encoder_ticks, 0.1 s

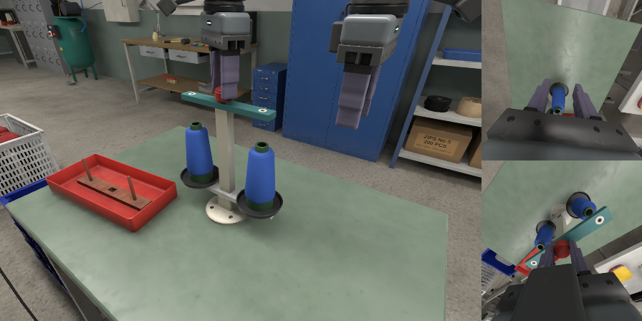R joints 42 -10 -29 47 -80 -79 -37, 520 16 1036, 2 -2 -100, 59 81 0, 32. L joints 21 -2 8 77 -30 -100 -76, 545 243 1036, 0 0 -100, 99 -16 0, 46. Torso joints 683. Base. Camera 929 255 1171, -76 -38 -52, -45 90 -1
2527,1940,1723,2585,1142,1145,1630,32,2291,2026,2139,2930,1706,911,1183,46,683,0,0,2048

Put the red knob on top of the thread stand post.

2545,1949,1680,2573,1125,1188,1731,22,2290,2025,2139,2931,1705,910,1182,46,683,0,0,2048
